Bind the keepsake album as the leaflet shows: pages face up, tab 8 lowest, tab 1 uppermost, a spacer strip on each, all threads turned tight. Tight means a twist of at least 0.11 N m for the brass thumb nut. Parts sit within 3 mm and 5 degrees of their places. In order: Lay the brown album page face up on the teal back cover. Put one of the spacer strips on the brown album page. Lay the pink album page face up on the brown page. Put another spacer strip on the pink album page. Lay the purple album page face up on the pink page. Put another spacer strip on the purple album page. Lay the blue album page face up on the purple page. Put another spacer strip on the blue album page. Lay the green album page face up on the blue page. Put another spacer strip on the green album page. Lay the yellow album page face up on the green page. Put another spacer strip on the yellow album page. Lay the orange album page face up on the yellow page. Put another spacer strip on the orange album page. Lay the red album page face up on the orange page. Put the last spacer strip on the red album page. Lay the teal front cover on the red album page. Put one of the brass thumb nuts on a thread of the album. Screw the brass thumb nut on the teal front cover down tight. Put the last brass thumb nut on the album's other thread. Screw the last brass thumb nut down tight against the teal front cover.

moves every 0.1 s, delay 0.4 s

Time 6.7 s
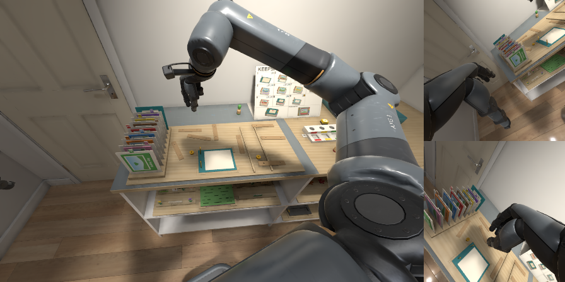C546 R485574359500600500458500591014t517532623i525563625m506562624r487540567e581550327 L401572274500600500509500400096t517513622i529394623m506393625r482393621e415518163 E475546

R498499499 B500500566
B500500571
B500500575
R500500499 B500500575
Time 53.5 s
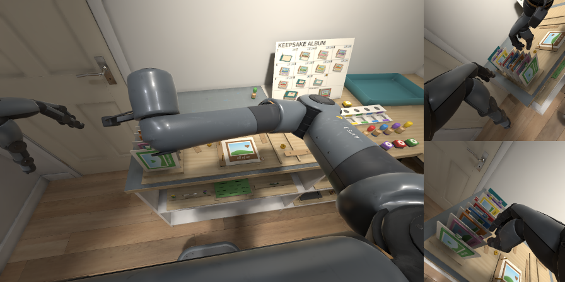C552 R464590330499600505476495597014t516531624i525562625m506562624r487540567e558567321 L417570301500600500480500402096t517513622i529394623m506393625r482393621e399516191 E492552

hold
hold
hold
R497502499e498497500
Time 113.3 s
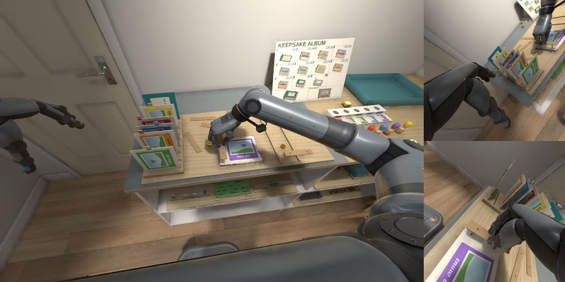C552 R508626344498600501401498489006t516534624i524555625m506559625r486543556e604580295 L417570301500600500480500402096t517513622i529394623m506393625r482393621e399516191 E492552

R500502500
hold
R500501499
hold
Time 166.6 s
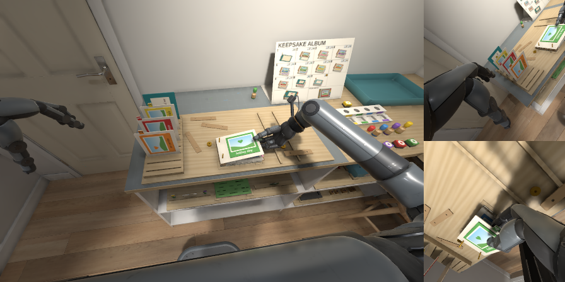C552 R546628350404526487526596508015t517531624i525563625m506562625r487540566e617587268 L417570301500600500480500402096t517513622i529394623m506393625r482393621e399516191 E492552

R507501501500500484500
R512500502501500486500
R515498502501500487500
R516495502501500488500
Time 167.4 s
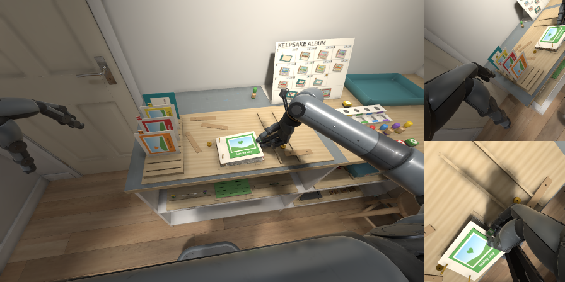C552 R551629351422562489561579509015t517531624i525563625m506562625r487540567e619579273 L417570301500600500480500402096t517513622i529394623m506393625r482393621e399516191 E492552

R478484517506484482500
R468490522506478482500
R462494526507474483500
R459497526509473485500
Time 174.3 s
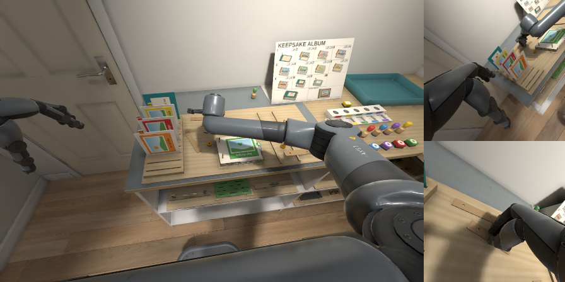C552 R502639384499600501518499598007t516534624i524555624m506559624r487540563e577581312 L417570301500600500480500402096t517513622i529394623m506393625r482393621e399516192 E492552

R500490500r500501498
R500494500
hold
Rr500501499
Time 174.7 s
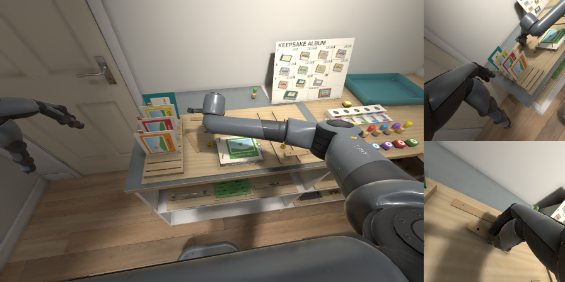C552 R502637384500600501517500598006t516534624i524556625m506559625r487540559e577581312 L417570301500600500480500402096t517513622i529394623m506393625r482393621e399516191 E492552

R500500500
hold
R501498499500498500500
R502495496500494500500
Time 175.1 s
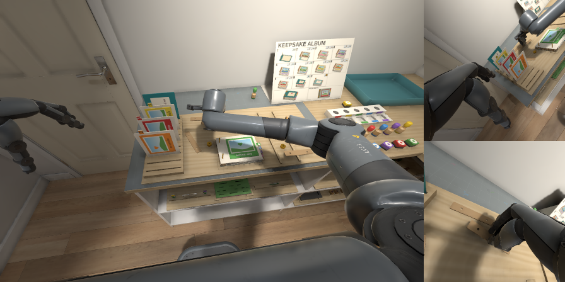C552 R502635384500600501518499598006t516534624i524556625m506559625r487541557e578580313 L417570301500600500480500402096t517513622i529394623m506393625r482393621e399516191 E492552

R504490492500488500500
R506483487500480500500e526485494
R508478483499474500500e533479491
R509475481499470500500e534478488
R509478480499469501500e533477486
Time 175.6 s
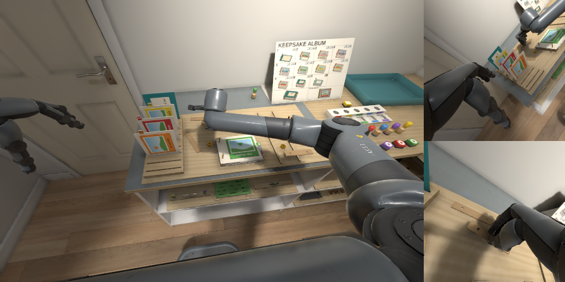C552 R503633383500600501511499599006t516534624i524556625m506559625r487542557e579579312 L417570301500600500480500402096t517513622i529394623m506393625r482393621e399516191 E492552

R508483480499469501500
R508489481499468500500
R509495481499468500500
R509500481499469501500
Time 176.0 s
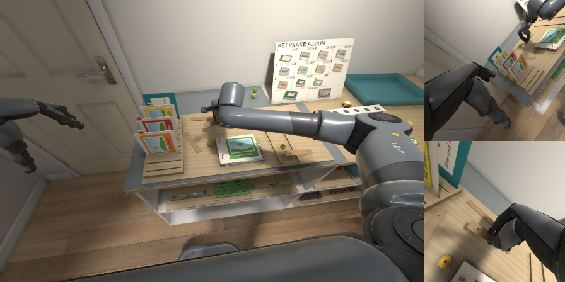C552 R506624376500600501472499596006t516534624i524556625m506559625r487542557e592572308 L417570301500600500480500402096t517513622i529394623m506393625r482393621e399516191 E492552

R509502481499469501500
R508502481499468501500
R508502481499468500500
R509503481499469500500
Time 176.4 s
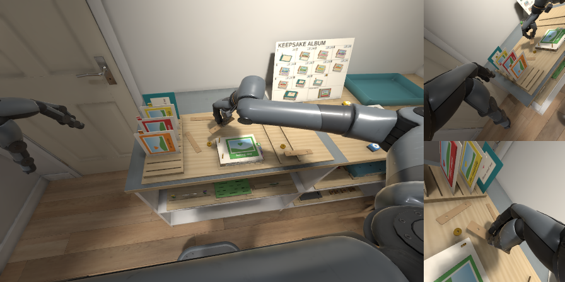C552 R510620367500600501432500573006t516534624i524556625m506559625r487542557e603563302 L417570301500600500480500402096t517513622i529394623m506393625r482393621e399516191 E492552

R509503479499470501500
R510503477499472501500
R511503476499476500500
R509503479499480500500
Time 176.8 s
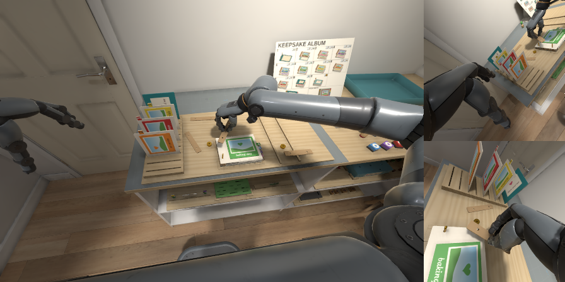C552 R514621359500600501406500534006t516534624i524556625m506559625r487542557e607558299 L417570301500600500480500402096t517513622i529394623m506393625r482393621e399516191 E492552

R506503485499486500500e501498499
R504502491499492500500
R502501496
hold
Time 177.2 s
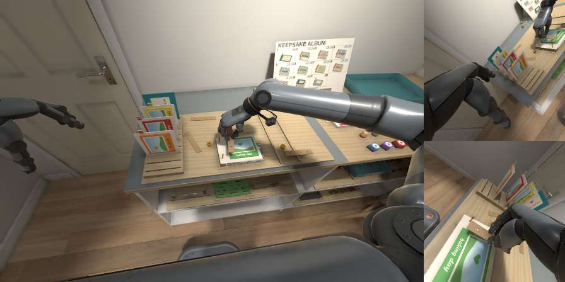C552 R518623349500600501400500496006t516534624i524556625m506559625r487542557e609557297 L417570301500600500480500402096t517513622i529394623m506393625r482393621e399516191 E492552

hold
hold
hold
R496500499
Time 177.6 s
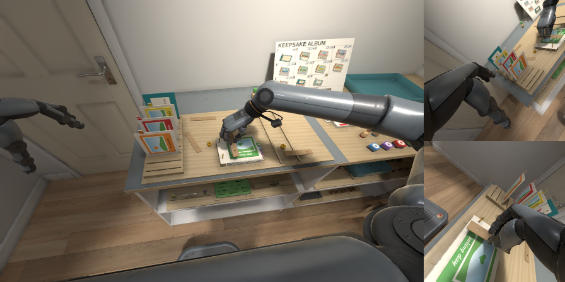C552 R520624346499600500401499486006t516534624i524556625m506559625r487542557e610557296 L417570301500600500480500402096t517513622i529394623m506393625r482393621e399516191 E492552

R492500498
R487500498499500501500
R484500497499500502500
R483501497499501502500
R485501498
R488501498
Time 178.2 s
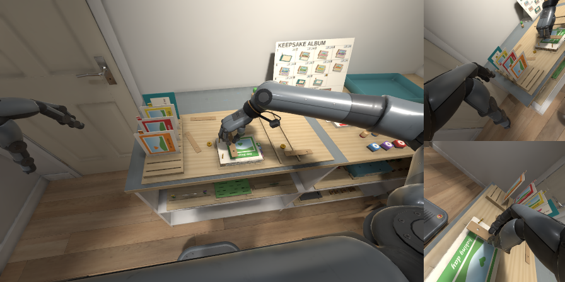C552 R518624345499600500401499486006t516534624i524556625m506559625r487542557e609557297 L417570301500600500480500402096t517513622i529394623m506393625r482393621e399516191 E492552

R492501499
R495501499
R498501500
R500501500
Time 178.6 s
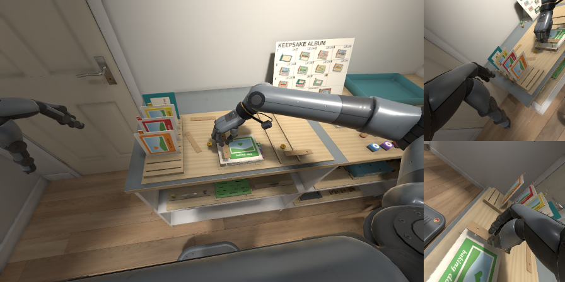C552 R511624344497600498401497487006t516534624i524556625m506559625r487542557e607559299 L417570301500600500480500402096t517513622i529394623m506393625r482393621e399516191 E492552

hold
hold
hold
hold
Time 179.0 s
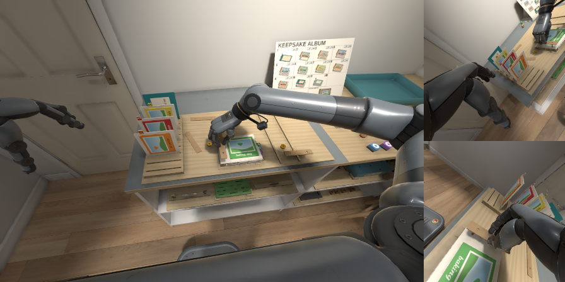C552 R508624344497600498401497487006t516534624i524556625m506559625r487542557e605560301 L417570301500600500480500402096t517513622i529394623m506393625r482393621e399516191 E492552

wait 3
R500501499
R500503499
R500504500
R500505500
R500505500
R499504500
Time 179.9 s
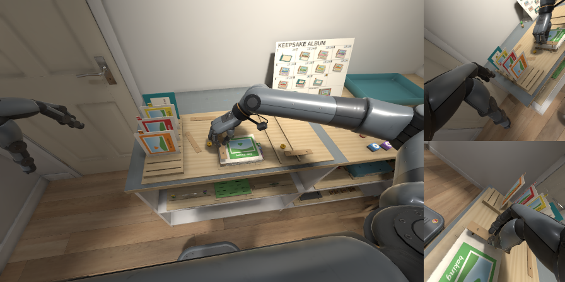C552 R509625344497600498401497487006t516534624i524556625m506559625r487542557e605560300 L417570301500600500480500402096t517513622i529394623m506393625r482393621e399516191 E492552

R499503500
R500503500
hold
R500502500
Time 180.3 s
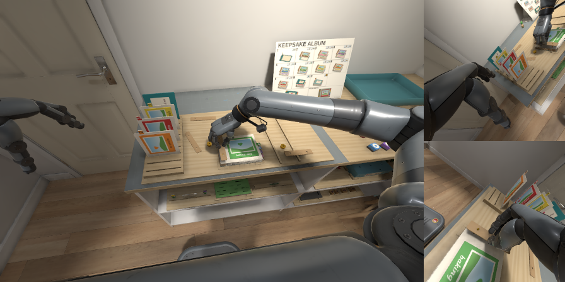C552 R509627344497600498401497487006t516534624i524556625m506559625r487542557e605561300 L417570301500600500480500402096t517513622i529394623m506393625r482393621e399516191 E492552

hold
hold
hold
hold
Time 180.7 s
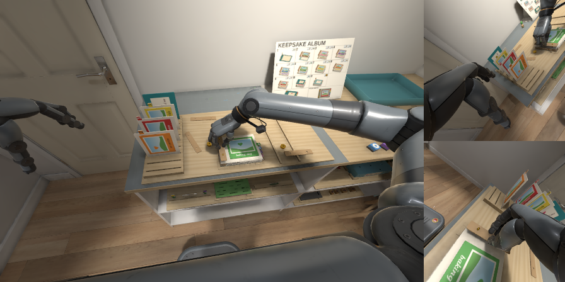C552 R508628344497600498401497487006t516534624i524556625m506559625r487542557e605562301 L417570301500600500480500402096t517513622i529394623m506393625r482393621e399516191 E492552

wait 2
R500502500
R500504500
R500507499
R501508499
R501507500
R500505500
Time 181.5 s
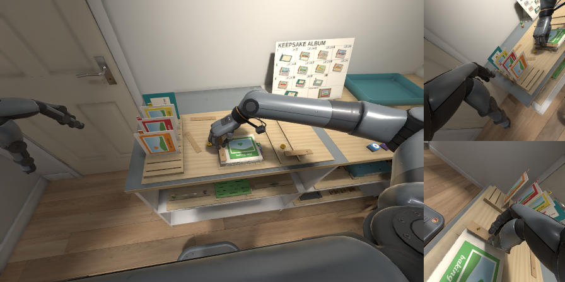C552 R508629344497600498401497487006t516534624i524556625m506559625r487542557e605562301 L417570301500600500480500402096t517513622i529394623m506393625r482393621e399516191 E492552

hold
hold
hold
hold
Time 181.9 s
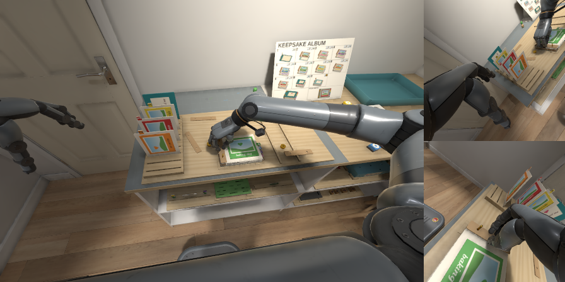C552 R509632344497600498401497487006t516534624i524556625m506559625r487542557e605564301 L417570301500600500480500402096t517513622i529394623m506393625r482393621e399516191 E492552

R500500500
Rt502510497i500496498m500496498
Rt501505498i500500499m500498498r500499504
Rt501500500i500505500m500501500r500498508
Rt501497500i501506500m500502500r500499507
Rm500502500r500500506
Rr500500503
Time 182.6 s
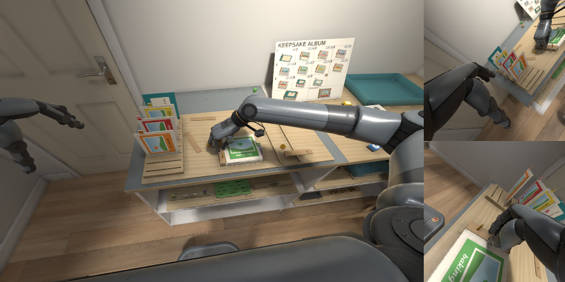C552 R508632344497600498401497487006t516534624i524556624m506559625r487542557e605564301 L417570301500600500480500402096t517513622i529394623m506393625r482393621e399516191 E492552

R500498500
R500496500
R500488500r500500501
R499478500500501500500e501487501
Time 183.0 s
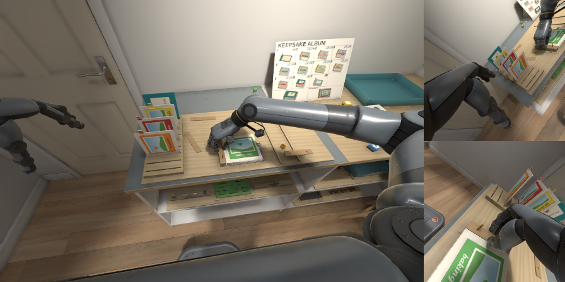C552 R508632344497600498401497487013t517532623i525562624m506561625r487541565e605564301 L417570301500600500480500402096t517513622i529394623m506393625r482393621e399516191 E492552

R497469502500505500500
R492464505500512500500
R487462508500520499500
R482464511500527499500
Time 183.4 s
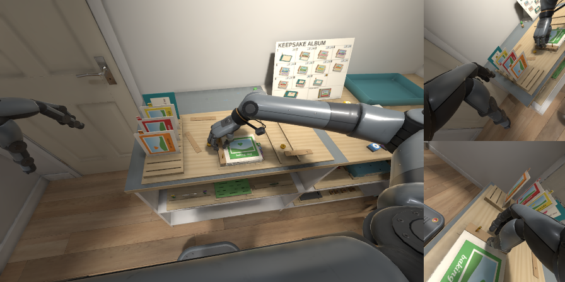C552 R508629344497600498401497487014t517532623i525562624m506562624r487540567e605563301 L417570301500600500480500402096t517513622i529394623m506393625r482393621e399516191 E492552

R480467512500531499500
R478467513500533499500
R477468513501533499500
R477468514501533499500
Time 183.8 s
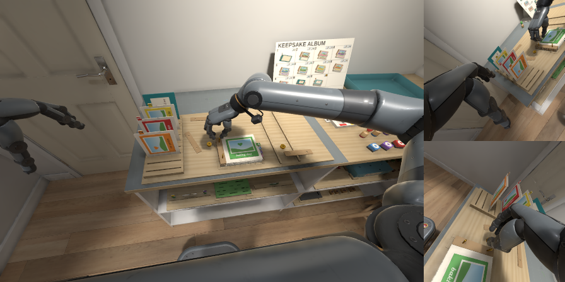C552 R504613346498600499400498510014t517532623i525562624m506562624r487540567e606556301 L417570301500600500480500402096t517513622i529394623m506393625r482393621e399516191 E492552

R475472514501532499500
R470478516501529499500e465496525
R464486517502526500500e457498526
R458493519502523500500e451500526
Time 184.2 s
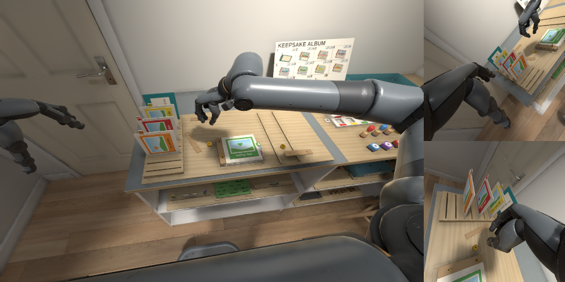C552 R494597352499600500420499560014t517532623i525562624m506562624r487540567e599551306 L417570301500600500480500402096t517513622i529394623m506393625r482393621e399516191 E492552

R455498519502520500500e445501522
R453499519503519500500e442501518
R454499519503519501500e441499512
R457499518503518501500
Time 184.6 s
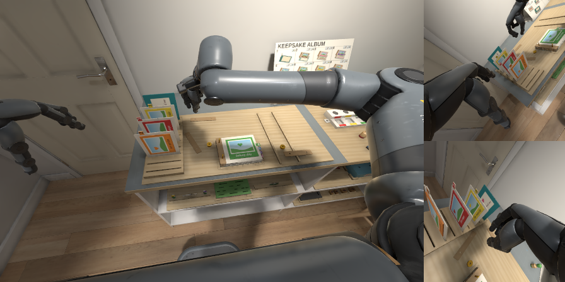C552 R479591360499600501449498586014t517532623i525562624m506562624r487540567e581551317 L417571301500600500480500402096t517513622i529394623m506393625r482393621e399516191 E492552

R464499515503515501500
R474501510502511500500
R486501506501506500500
R495500502
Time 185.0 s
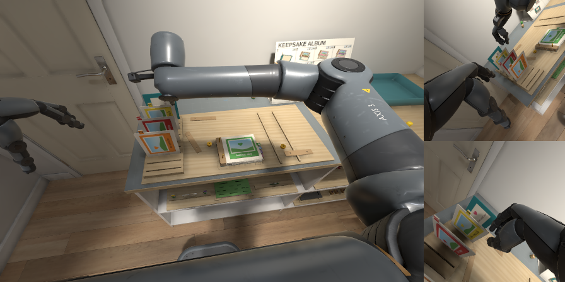C552 R461590367499600504472496596014t517532623i525562624m506562624r487540567e563550322 L417570301500600500480500402096t517513622i529394623m506393625r482393621e399516191 E492552

hold
hold
hold
R500501500500501500500
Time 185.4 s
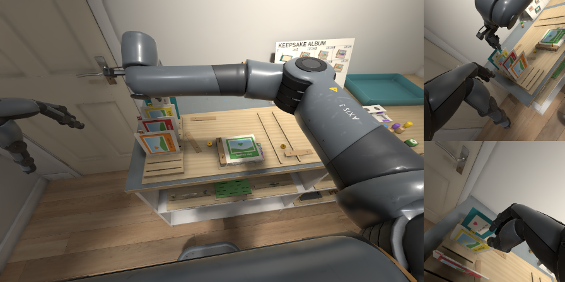C552 R452590371499600506485494599014t517532623i525562624m506562624r487540567e546549322 L417570301500600500480500402096t517513622i529394623m506393625r482393621e399516191 E492552

hold
R500500500500500500500
hold
R499500500
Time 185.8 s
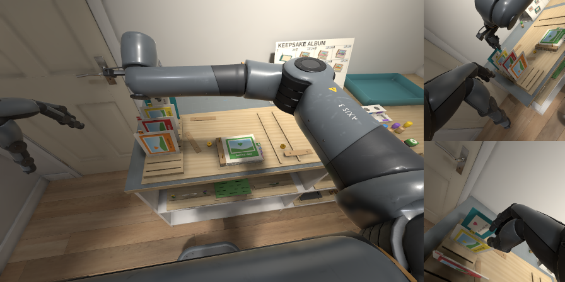C552 R451590371499600506485494599014t517532623i525562624m506562624r487540567e546550322 L417570301500600500480500402096t517513622i529394623m506393625r482393621e399516191 E492552

R496502499
R493505497
R490508496
R490511497500500501500
R493513498
R497514499
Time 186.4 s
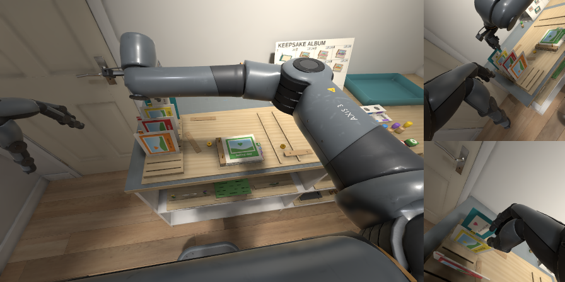C552 R451590371499600506486494599014t517532623i525562624m506562624r487540567e545550322 L417570301500600500480500402096t517513622i529394623m506393625r482393621e399516191 E492552

R499513500
R500512500
R500512500
R500511500e500501500
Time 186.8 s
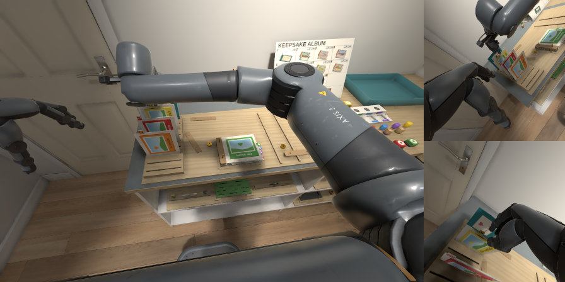C552 R447595369498600506486494599014t517532623i525562624m506562624r487540567e542552321 L417570301500600500480500402096t517513622i529394623m506393625r482393621e399516191 E492552

R500509500
R500506500
R500505500
hold
